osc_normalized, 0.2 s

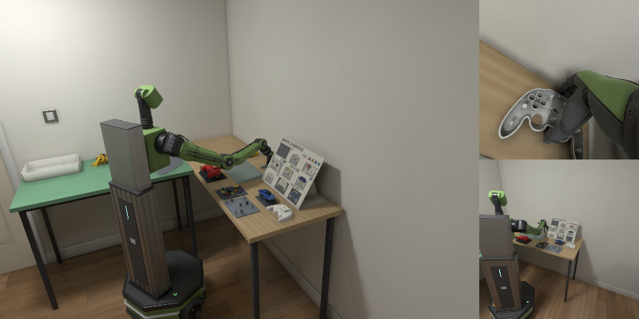R 711 -403 11, 0 0 -100, 84 -54 0, 84, tips 15 -3 124, 24 96 125, 6 95 126, -10 40 66. Base. Camera -988 -1412 892, 73 56 -38, 59 -80 -4

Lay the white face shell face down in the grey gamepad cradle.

[0.000, 0.000, 0.000, 0.000, 0.000, 0.000, -0.67, 0.004, 0.025, 0.000, 0.000, -0.025, 0.000, -0.002, -0.021, -0.005, 0.000, 0.000, 0.000, 0.000, 0.000, 0.000]
